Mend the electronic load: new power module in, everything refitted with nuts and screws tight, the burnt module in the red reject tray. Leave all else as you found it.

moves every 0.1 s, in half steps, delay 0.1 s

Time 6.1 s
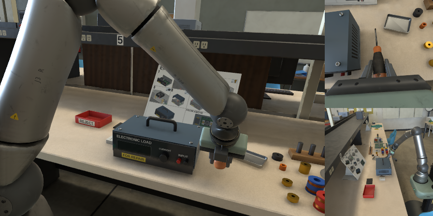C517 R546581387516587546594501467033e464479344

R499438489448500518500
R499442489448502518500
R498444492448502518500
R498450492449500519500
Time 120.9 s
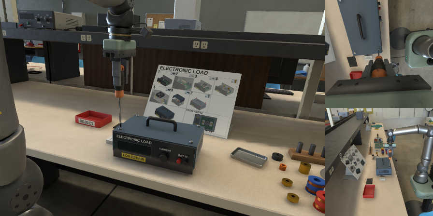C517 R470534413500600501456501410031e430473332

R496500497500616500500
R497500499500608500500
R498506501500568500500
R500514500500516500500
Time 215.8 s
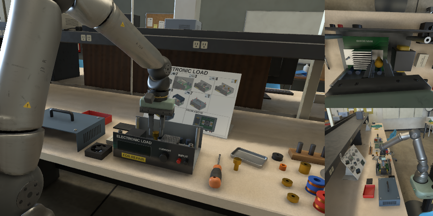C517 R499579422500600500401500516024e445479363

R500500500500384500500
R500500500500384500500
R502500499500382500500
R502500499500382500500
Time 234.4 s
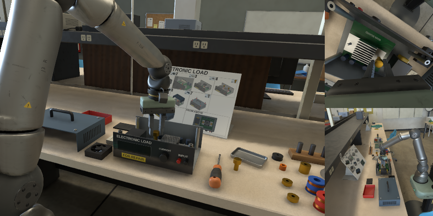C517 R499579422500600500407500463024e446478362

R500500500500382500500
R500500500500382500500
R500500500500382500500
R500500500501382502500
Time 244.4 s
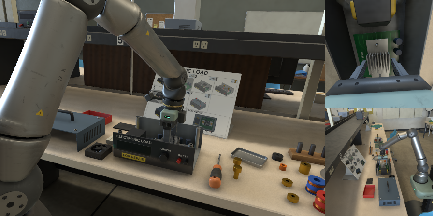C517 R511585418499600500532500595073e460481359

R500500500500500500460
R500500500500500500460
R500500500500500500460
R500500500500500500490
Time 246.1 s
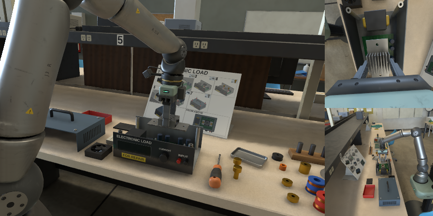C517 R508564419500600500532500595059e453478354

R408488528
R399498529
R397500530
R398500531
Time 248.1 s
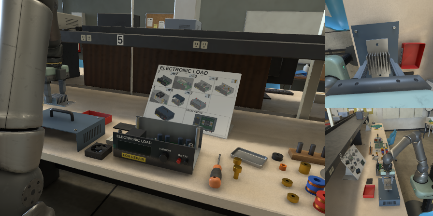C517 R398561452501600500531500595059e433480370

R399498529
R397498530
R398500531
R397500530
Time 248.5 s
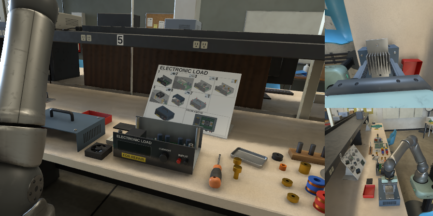C517 R375561458501600500531500595059e427486383

R401504528
R420520524
R442544519
R469566510
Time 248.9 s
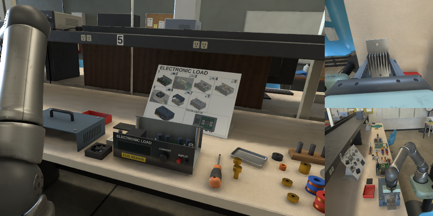C517 R356564464501600500531500595059e415496395

R490578503
R502564499
R502542499
R502518499
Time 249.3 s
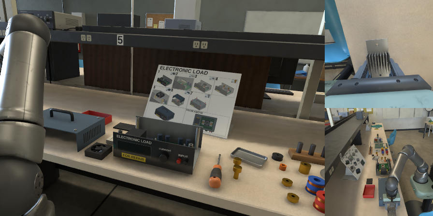C517 R353579465500600500531500595059e413501399

hold
hold
hold
R501514502
R501532502
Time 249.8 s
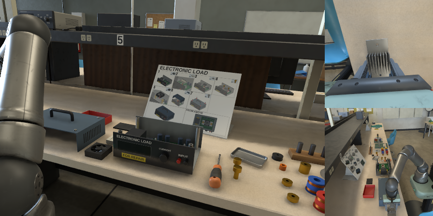C517 R353581465500600500531500595059e413501399

R499546503
R499546503
R501534502
R500522500
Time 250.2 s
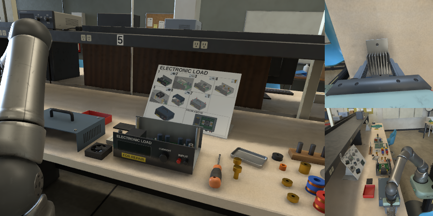C517 R354589465500600500531500595059e412504402

R500516500
R500514500
hold
R500502500498502501513
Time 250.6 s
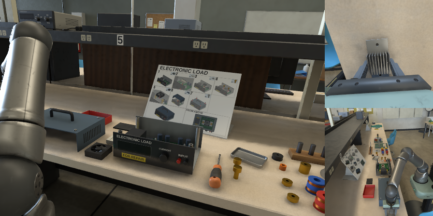C517 R354594466500600500531500595059e412505403

hold
R502500499500500500500
hold
R500500500
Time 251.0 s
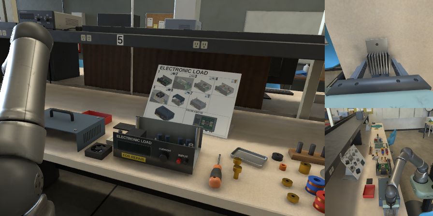C517 R354594465500600500532500595072e412505403

hold
hold
hold
R500474500
R500446500
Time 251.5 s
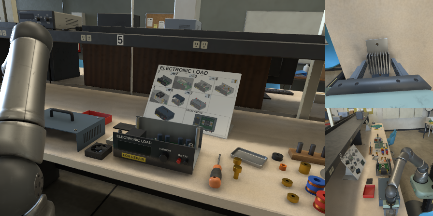C517 R354594465500600500532500595072e412505403

R500418500
R500402500
R506398499
R518408495500500500478
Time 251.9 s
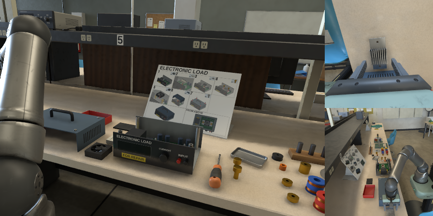C517 R354577465500600500532500595072e413501399

R545440486
R576472476
R595492473
R600498470
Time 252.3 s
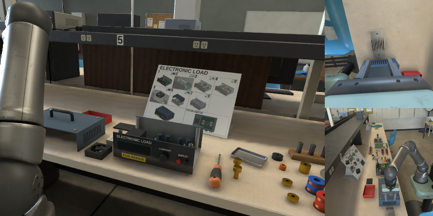C517 R363564463500600500532500595050e419493392

R604500469
R604500469
R604500469
R604498469
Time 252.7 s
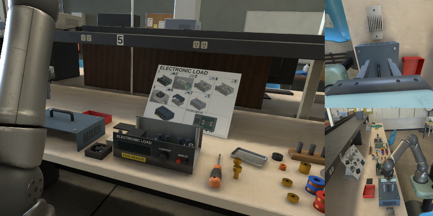C517 R386564456499600500532500595050e430484379

R603498468
R602500469
R603500470
R604500469
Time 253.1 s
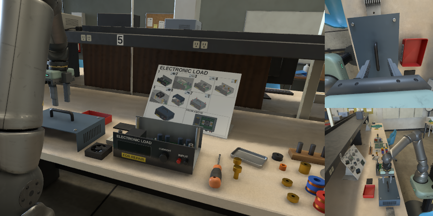C517 R409563449499600500532500595050e435479366

R603500468
R604500469
R604500469
R604500469
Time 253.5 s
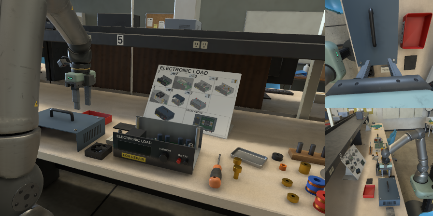C517 R432564442499600500532500595050e437476356

R602500469
R603500470
R604500469
R603500468
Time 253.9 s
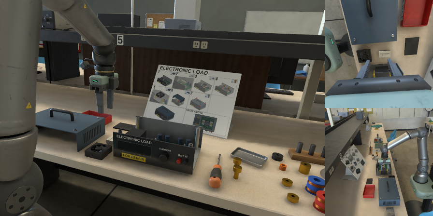C517 R454564435499600500532500595050e438475351

R603500468
R604500469
R604502469
R604502469
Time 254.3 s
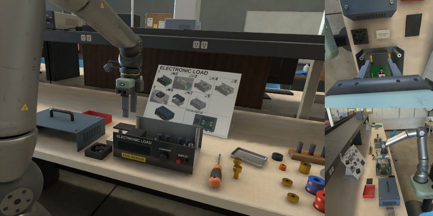C517 R477564428499600500532500595050e442475351

R604500469
R602500469
R592506472
R577512478e540510505
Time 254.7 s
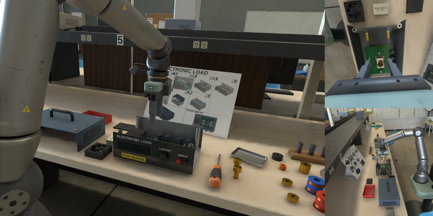C517 R500564421499600500532500595050e449477353

R545522486
R517528493
R501518502
hold
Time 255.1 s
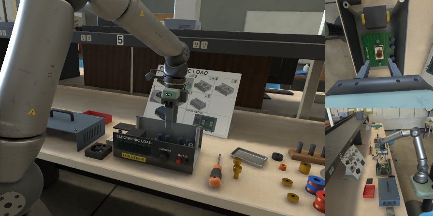C517 R511568418499600500532500595050e455478354

hold
hold
R500520500
R499542498
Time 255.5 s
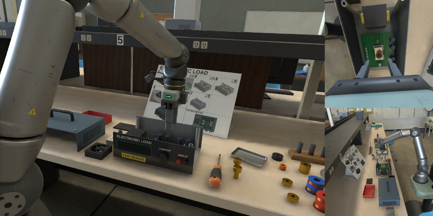C517 R511569418500600500532500595050e455478354

R499560498
R498566501
R498560501
R500548500
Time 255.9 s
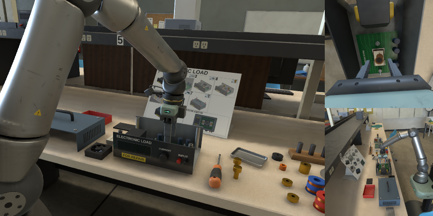C517 R511582418499600500532500595050e459480357

R499536498
R500526500
R500514500
hold
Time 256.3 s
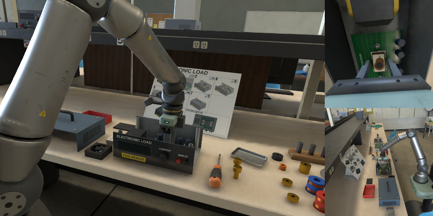C517 R511590418500600500532500595050e462482360

hold
R500498500500500500460
R500500500500500500460
R500500500500500500460
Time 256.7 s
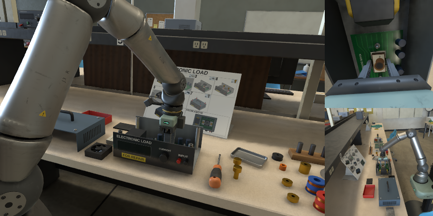C517 R511590418500600500532500595035e462482360

R500500500500500500490
R500500500500500500490
R500500500500500500490
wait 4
R500474500
R500444500
R500416500
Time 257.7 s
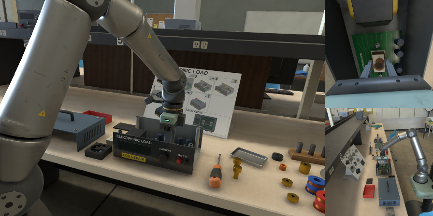C517 R511586418500600500532500595035e461481359

R496404505500502500500
R475420516500508500500
R451446532500516500500
R430474546500526500500
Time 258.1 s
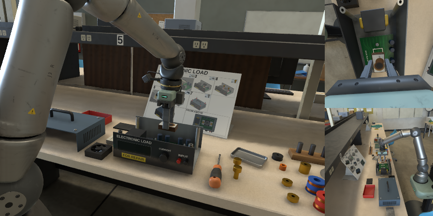C517 R507568420500600500536500593035e454478355

R417492556500532500500
R410500560500532500500
R408500561500532500500
R408500561501534502500
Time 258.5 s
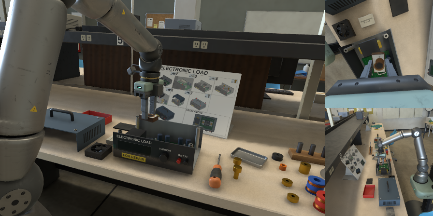C517 R489566433501600500557500582035e449477356

R408500561501534502500
R410500560500534500500
R408500561500534500500
R408500561500534500500
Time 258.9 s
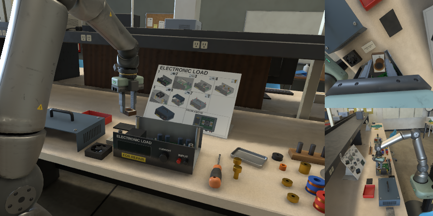C517 R468566446501600500576500565035e446478362

R410500560501532502500
R408500561501532502500
R408500561500534500500
R408500561500534500500
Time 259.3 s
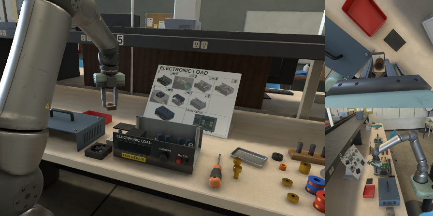C517 R448566459500600500590500544035e444481371

R410500560500534500500
R411500559501534502500
R416500558501536502500
R443500557502546499500
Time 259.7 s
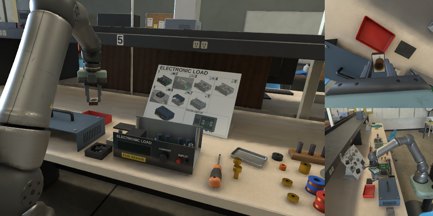C517 R428566472500600500598500519035e439487383

R471502555502556499500
R496504550501560502500
R509514545501560502500
R512540530500542500500
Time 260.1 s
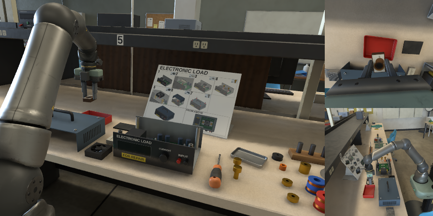C517 R423567484500600500597500477035e434494394

R506562515500520500500
R503558505500508500500
R500542500
R499520498
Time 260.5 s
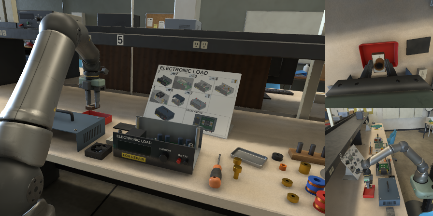C517 R424578487500600499593500462035e433499400

R500506500
hold
hold
R502516499
R502532499
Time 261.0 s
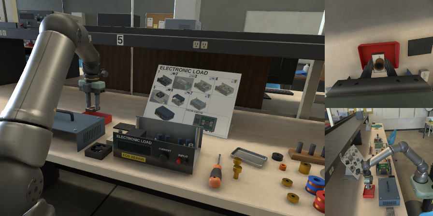C517 R424580487500600500593500462035e433499400

R503544501
R502546499502502499500
R502536499
R500522500
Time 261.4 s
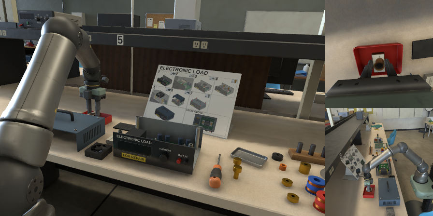C517 R424589487500600500592500462035e433501402

R501516502
R500514500
R500508500
R500504500500500500512
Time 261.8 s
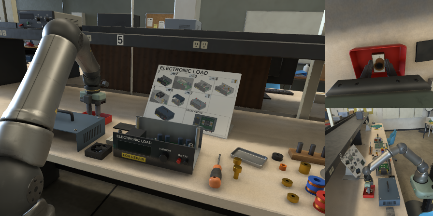C517 R424593487500600500592500462035e433502403

hold
hold
hold
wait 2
R500474500
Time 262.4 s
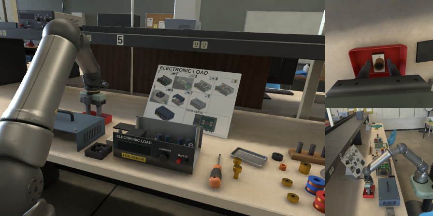C517 R424594487500600500592500462047e433502403

R498444497
R495422482
R489416467500498500503
R485416453500496500500
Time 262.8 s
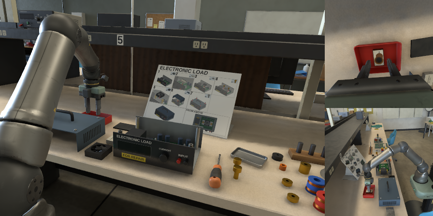C517 R424583486500600501592500462047e433498399

R490428449498486501500
R509458451498452501500
R531486457500416500500
R541498459500400500500
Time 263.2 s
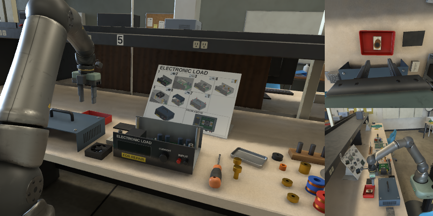C517 R423569475500600501598500479050e434489388

R541500459499398498500
R540500461499398498500
R540500461500398500500
R542500461500398500500
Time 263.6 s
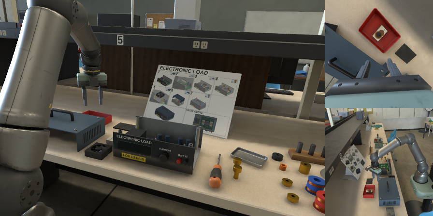C517 R432569466500600501585500552050e440485379

R541500459499396498500
R539500460499396498500
R540500461500398500500
R542500461500398500500
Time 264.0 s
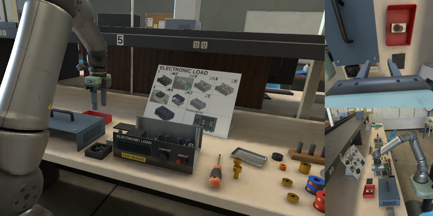C517 R441569457500600501523499597050e444481371

R541500459499398498500e519490464
R539500460499396498500e516492466
R542500461500398500500
R539504462500402500500
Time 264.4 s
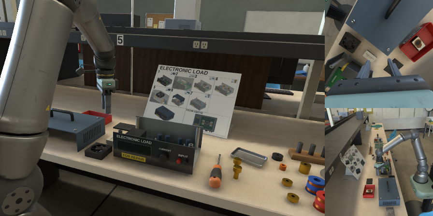C517 R450569449500600500448500585050e448479363

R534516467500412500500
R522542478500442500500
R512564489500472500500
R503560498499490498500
